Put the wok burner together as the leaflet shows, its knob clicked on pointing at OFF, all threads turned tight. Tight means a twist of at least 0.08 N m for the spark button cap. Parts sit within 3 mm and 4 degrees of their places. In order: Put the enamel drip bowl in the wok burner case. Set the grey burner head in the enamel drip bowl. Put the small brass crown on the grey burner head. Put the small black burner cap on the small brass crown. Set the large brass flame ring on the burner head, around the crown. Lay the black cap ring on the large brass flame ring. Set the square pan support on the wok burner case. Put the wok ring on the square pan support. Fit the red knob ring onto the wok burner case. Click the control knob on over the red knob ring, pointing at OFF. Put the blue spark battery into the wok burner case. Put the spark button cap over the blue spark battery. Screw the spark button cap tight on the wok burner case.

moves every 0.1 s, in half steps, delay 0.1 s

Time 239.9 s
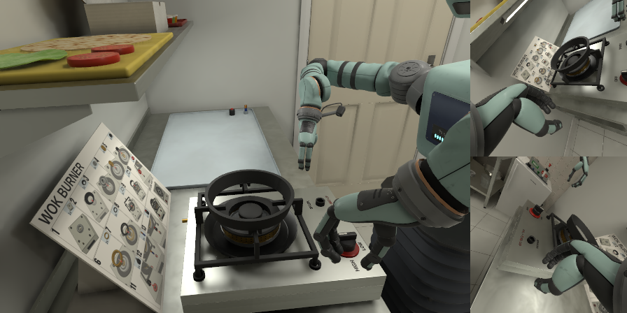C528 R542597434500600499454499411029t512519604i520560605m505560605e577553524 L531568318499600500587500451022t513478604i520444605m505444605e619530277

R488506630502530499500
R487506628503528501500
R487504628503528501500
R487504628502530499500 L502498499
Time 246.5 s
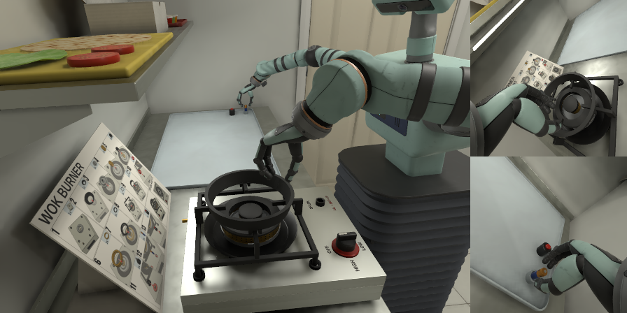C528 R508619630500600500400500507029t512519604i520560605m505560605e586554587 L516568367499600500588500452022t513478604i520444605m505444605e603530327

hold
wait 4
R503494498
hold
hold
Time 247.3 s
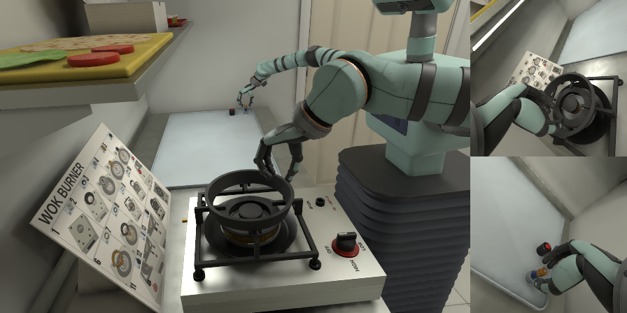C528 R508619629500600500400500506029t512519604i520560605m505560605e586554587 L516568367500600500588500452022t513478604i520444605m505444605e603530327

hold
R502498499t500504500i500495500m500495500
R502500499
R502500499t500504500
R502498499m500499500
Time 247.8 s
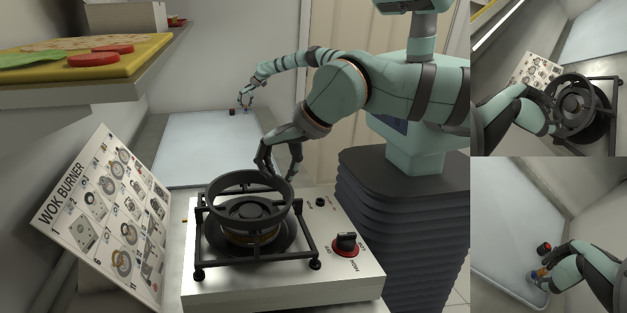C528 R508619630500600500400500507020t513523604i520555605m505556605e586554587 L516568367500600500588500452022t513478604i520444605m505444605e603530327

Rt501509498i499496499m500496499
Rt500499500i500499500m500499500
Rt500504499i500497499m500497499
Rt500500501i501497500m500497500
Rm500496501
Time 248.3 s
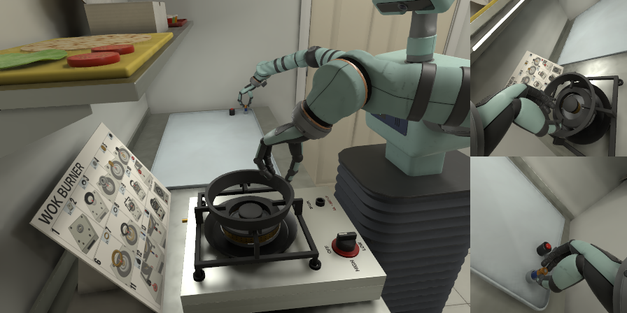C528 R508619630500600500400500506014t513526603i520552605m505553604e586554587 L516568367500600500588500452022t513478604i520444605m505444605e603530327

Rt500501501i500497501m500497501
Rt500503500i500496500m500496500
Rt500504500i500495500m500495500
Rt499500500i500499500m500499500
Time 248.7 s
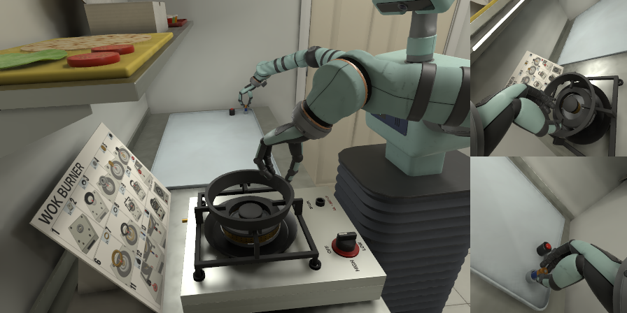C528 R508619630500600500400500506009t513527604i520549605m505549605e586554587 L516568367500600500588500452022t513478604i520444605m505444605e603530327

Rt500505498i499498499m500498498
Rt501511496i498496498m500496497
Rt502514495i498494498m500494497
hold
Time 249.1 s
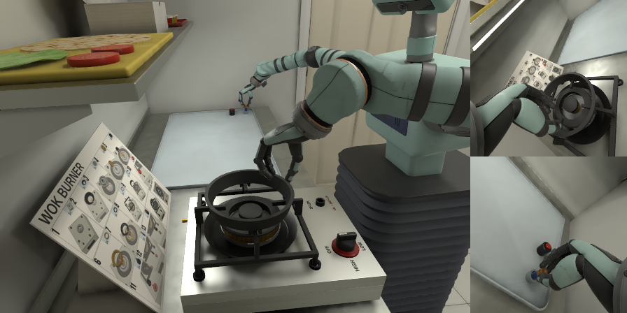C528 R508619630500600500400500506007t513529604i520548605m506548605e586554587 L516568367500600500588500452022t513478604i520444605m505444605e603530327

R503492498t501512496i499494498
R503488498m499494497
R502482499e503502501
R503474498e506500503
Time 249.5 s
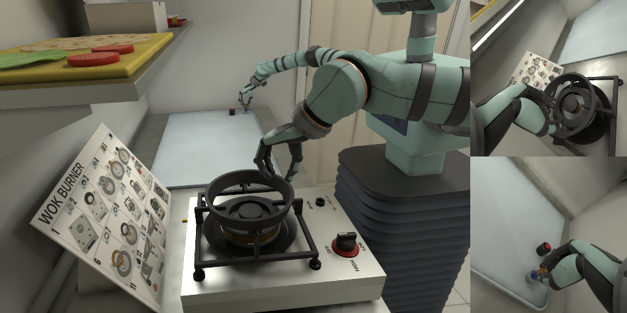C528 R508618629500600500400500507006t513529604i520548605m505548605e586554587 L516568367500600500588500452022t513478604i520444605m505444605e603530327

R502458492e514484504
R501444478500498500500
R496448442500496500500
R491456406498494501500
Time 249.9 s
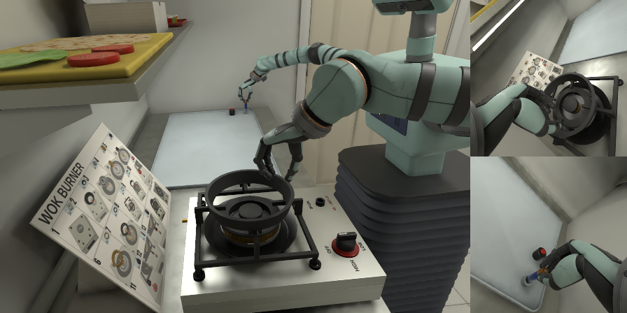C528 R508610626500600500400500506006t513529604i520548605m505548605e591546587 L516568367500600499588500452022t513478604i520444605m505444605e603530327

R488472380498492501500
R486484365500492500500
R488488359498490501500
R489488361498490501500
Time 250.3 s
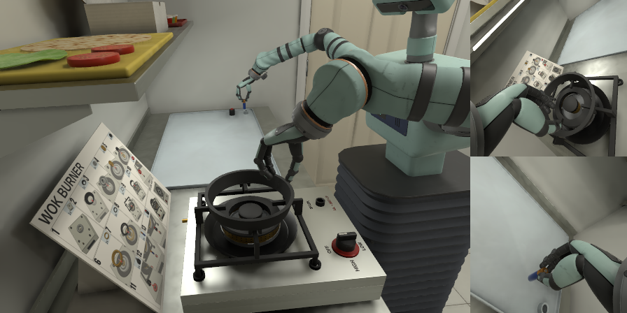C528 R505605599500600501400500500006t513529604i520548605m505548605e595534586 L516569367500600500588500452022t513478604i520444605m505444605e603530327

R490488360498490501500
R494488358498490501500
R497488359497490499500
R499490359497492499500
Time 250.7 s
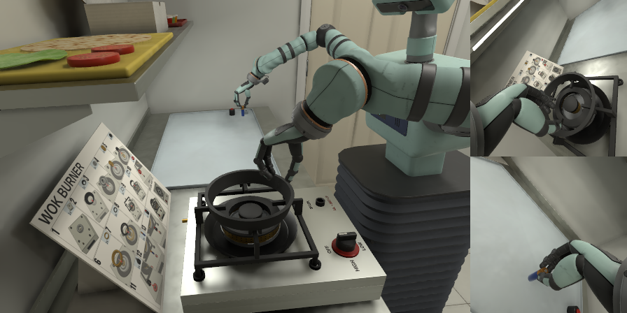C528 R503603568500600501400500493006t513529604i520548605m505548605e593535586 L516568367500600499588500452022t513478604i520444605m505444605e603530327

R501490363498492501500
R505488361498490501500
R509488361498490501500
R515490362498492501500
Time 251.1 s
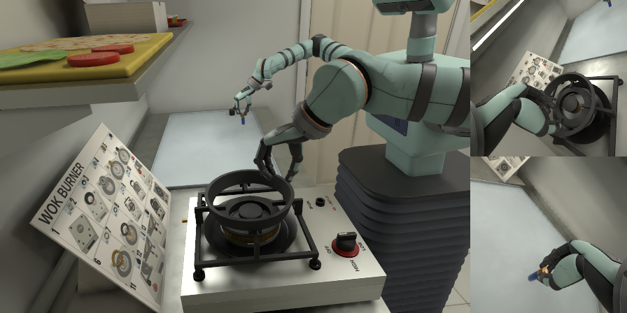C528 R503601537500600501401500486006t513529604i520548605m505548605e583548585 L516569367500600499588500452022t513478604i520444605m505444605e603530327

R520490363499492498500
R523488364499490498500
R528488366498490501500
R533490365498490501500
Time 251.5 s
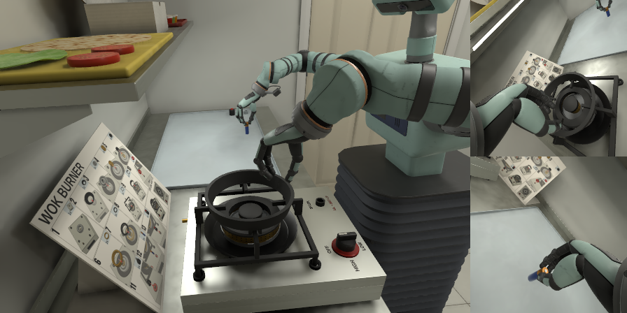C528 R507599507500600500402500479006t513529604i520548605m505548605e564561575 L516569367500600499588500452022t513478604i520444605m505444605e603530327

R537490368500490500500
R539488368500492500500
R542488369499492498500t500511497
R546490372499490498500
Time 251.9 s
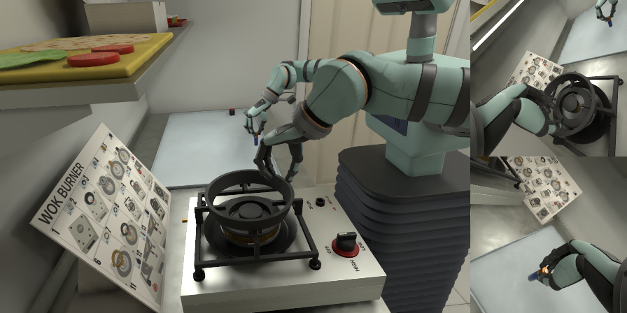C528 R515597477499600501404500473006t513529604i520548605m505548605e544564554 L516569367500600500588500452022t513478604i520444605m505444605e603530327

R551490373498490501500e438482381
R554490374498492501500
R555488376499492498500
R556488377497492499500
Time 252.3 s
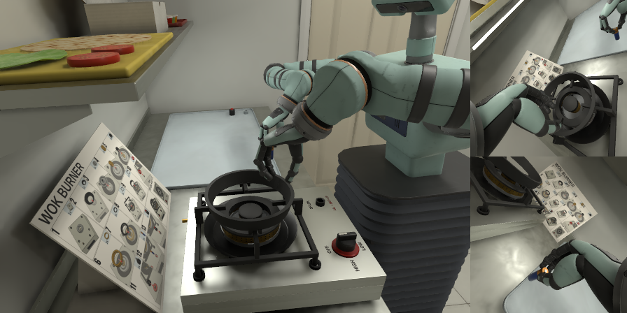C528 R526596448499600501406500466006t513529604i520548605m505548605e533559525 L516569367500600500588500452022t513478604i520444605m505444605e603531327

R560490377497490499500e494488367
R560490380497490499500e506492371
R557490391497492499500e516492384
R550490404497494499500e522496399
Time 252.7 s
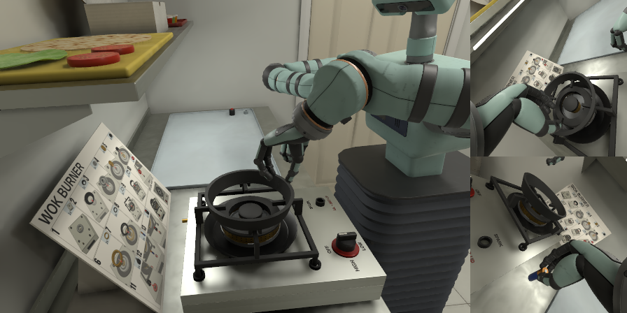C528 R538594421499600501408500460006t513529604i520548605m505548605e533555497 L516569366500600500588500452022t513478604i520444605m505444605e603530327

R542490420497494499500e524500419
R533492437497494499500e524504438
R523494456
R516494472
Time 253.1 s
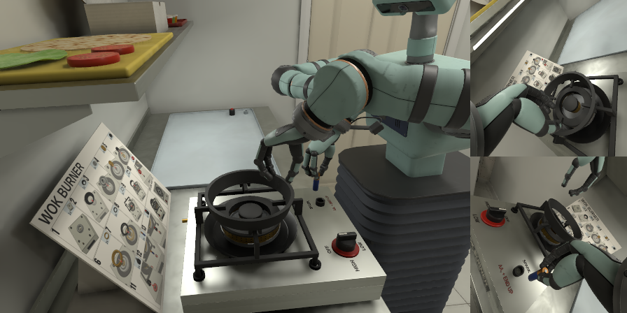C528 R547593404499600501410500456006t513529604i520548605m505548605e539554482 L516569366499600500588500452022t513478604i520444605m505444605e603530327

R510496485
R504496495
hold
hold
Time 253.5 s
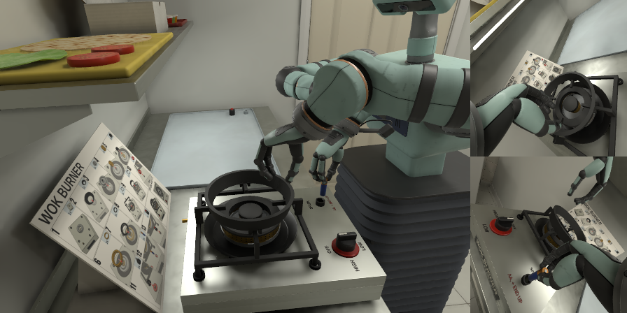C528 R548593400500600500410500456006t513529604i520548605m505548605e540554479 L516569367500600500588500452022t513478604i520444605m505444605e603530327

hold
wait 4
R501498506
hold
hold
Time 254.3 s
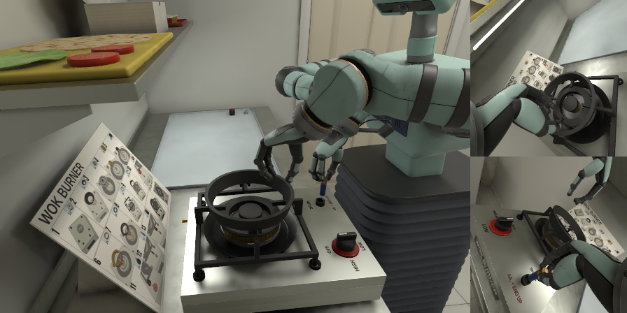C528 R548593401500600500410500456006t513529604i520548605m505548605e539554480 L516569367499600500588500452022t513478604i520444605m505444605e603530327

R502496503500498500500
hold
hold
R503502501
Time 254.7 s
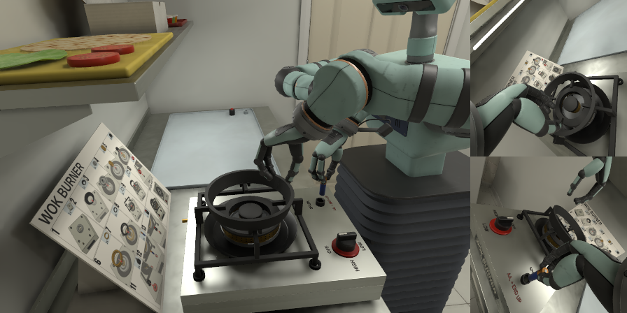C528 R548593401500600500411500455006t513529604i520548605m505548605e539554480 L516569367499600500588500452022t513478604i520444605m505444605e603530327

R501506502498500501500
R501508502
R501508502499500503500
R501508502
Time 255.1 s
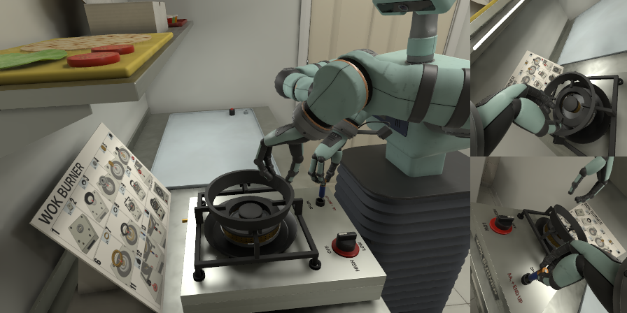C528 R548595401499600500411499455006t513529604i520548605m505548605e539555480 L516569367499600500588500452022t513478604i520444605m505444605e603530327

R501506502
R502508503
R502508503t500511496m500495498
R502508503
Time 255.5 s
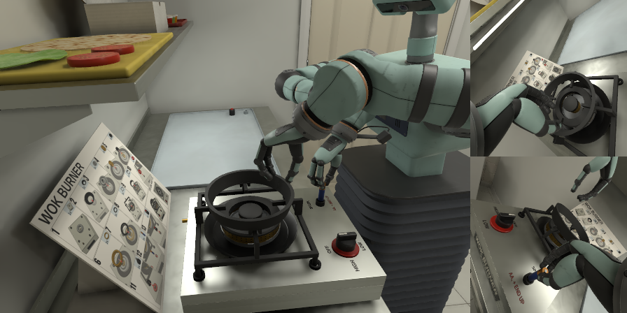C528 R548598401498600500411498455006t513529604i520548605m505548605e539557480 L516569367499600500588500452022t513478604i520444605m505444605e603530327

R501508502
R503508501
R504508502
R502508503
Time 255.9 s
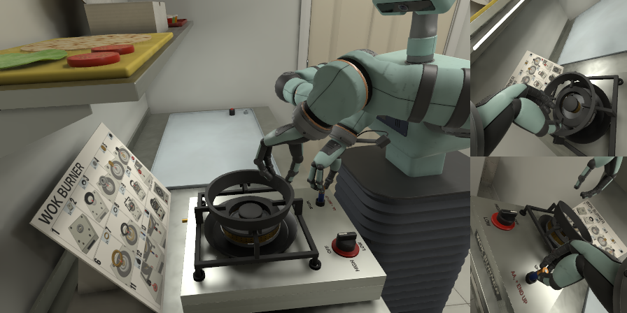C528 R548600401498600500411498455006t512530604i520548605m505549605e539559480 L516569367499600500588500452022t513478604i520444605m505444605e603530327

R502508503
R501508502
R501508502
R502506503
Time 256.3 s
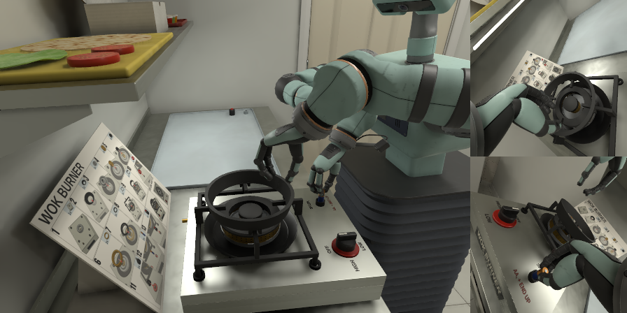C528 R548603401498600500411498455006t512530604i520548605m505549605e540560480 L516569367499600500588500452022t513478604i520444605m505444605e603530327

R504506502
R503508501
R501508502
R502508503
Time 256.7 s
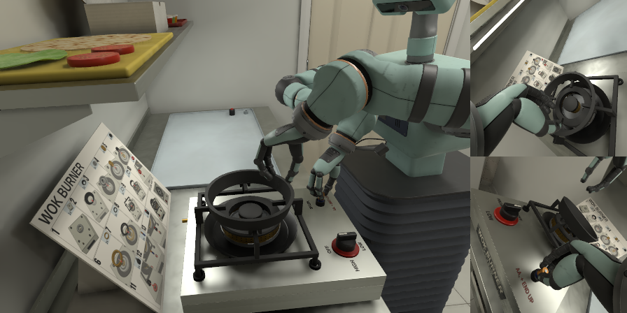C528 R548605401498600500411498455006t512530604i520548605m505549605e540562480 L516569367499600500588500452022t513478604i520444605m505444605e603530327

R502506503
R504502502
hold
R501498502
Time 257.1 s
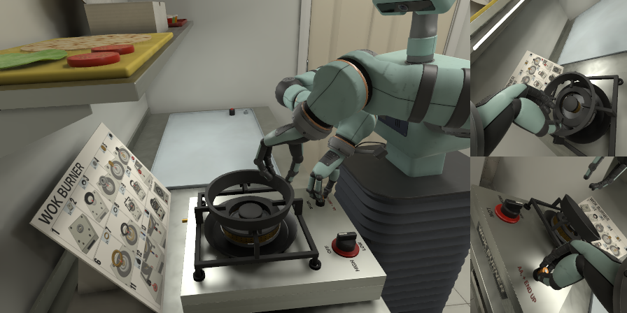C528 R548607401498600500411498455006t512530604i520548605m505549605e540563481 L516569367499600500588500452022t513478604i520444605m505444605e603530327

hold
hold
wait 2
Rt501507498i499496499m500496499
Rt500501500i500499500m500499500
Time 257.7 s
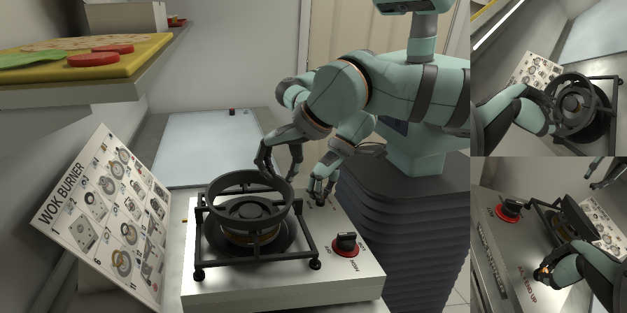C528 R548607401498600500411498455006t512530604i520548605m505549605e540563481 L516569367499600500588500452022t513478604i520444605m505444605e603530327

R504494502t500499500i500501500m500501500
Rt500499500i500501500m500502500
Rt500498500i500502500m500502500
Rt500498500i500503500m500503500
